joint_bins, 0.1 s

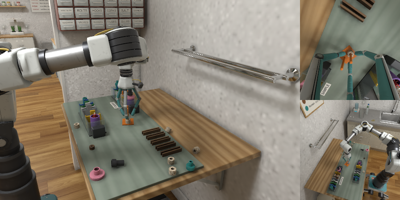R joints 110 24 -113 92 -78 73 63, 537 -14 841, 0 0 -100, -100 0 0, 36, tips 0 -24 199, 21 12 200, -21 12 199. Torso joints 270. Base. Camera 186 -972 1332, 41 83 -38, 90 -44 0

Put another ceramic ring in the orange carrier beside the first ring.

134 131 129 128 134 133 129 58 128 127 128 129 129 128 127 128 128 128 128 128 128
